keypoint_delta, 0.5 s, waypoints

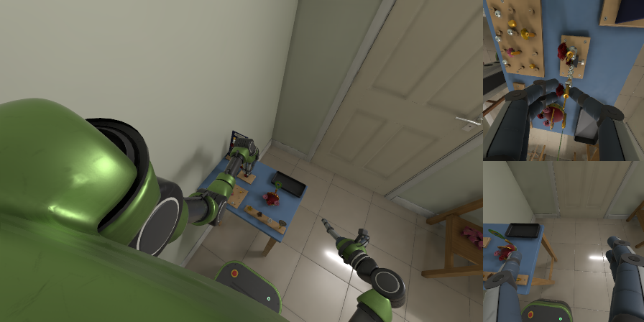R 392 749 191, 31 64 70, 91 0 -41, 126, tips 0 -75 146, 12 74 147, -12 74 147. L 49 905 558, -1 98 -18, 55 15 82, 15, tips 0 16 145, 12 -16 147, -12 -15 147. Base. Head 32 56. Camera 1024, 0 83 56, 100 0 0

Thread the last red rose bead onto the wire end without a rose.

R500500500500500500500500500i500500500m500500500 L499505500492498488509502512t500495498i500504499m500504499 B500500500 E500500
